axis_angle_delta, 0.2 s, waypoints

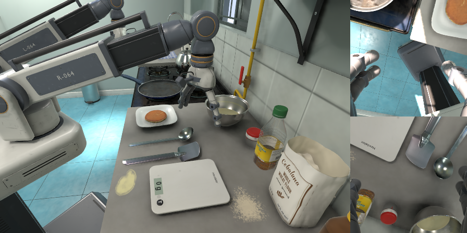R 384 -556 1103, 0 0 -100, 20 98 0, 126, tips 0 -75 146, 12 74 147, -12 74 147. L 498 -58 1156, 0 0 -100, -53 -85 0, 84, tips 0 54 146, 12 -47 146, -12 -47 146. Camera -55 -824 1401, 66 54 -52, 63 -78 -2

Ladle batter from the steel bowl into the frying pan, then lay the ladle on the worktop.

right position: -4.4 -2.2 -0.2; rotation: 0.01 0.01 -1.00 5.5
left position: -1.4 -2.1 -1.3; rotation: 0.00 0.00 -1.00 14.0; gripper: 6.7; thumb: 0.0 -0.8 0.0; index: 0.0 1.2 -1.2; middle: 0.0 1.2 -1.2
